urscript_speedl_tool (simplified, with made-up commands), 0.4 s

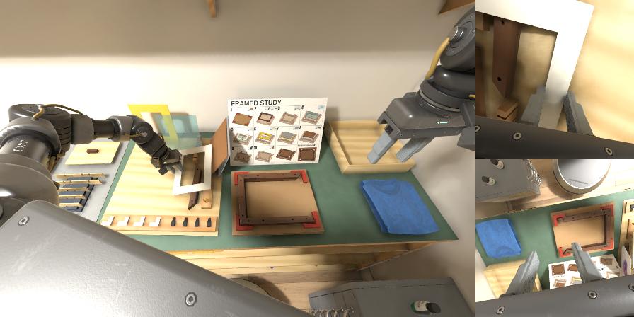R 296 301 243, 0 100 0, -100 0 -8, 50. L -269 733 506, 23 97 9, -97 23 -4, 30. Base. Head 20 52. Camera 763, 0 79 62, 100 0 0

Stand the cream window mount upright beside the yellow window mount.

right: speedl(in_tool([0.000, 0.000, 0.000, 0.00, 0.00, 0.00]), a=5)
right: rq_move(138)
left: speedl(in_tool([0.000, 0.020, -0.050, -0.03, -0.10, 0.10]), a=5)
left: rq_move(255)
set_base([0.000, 0.000, 0.000])
set_head([0.00, 0.00])
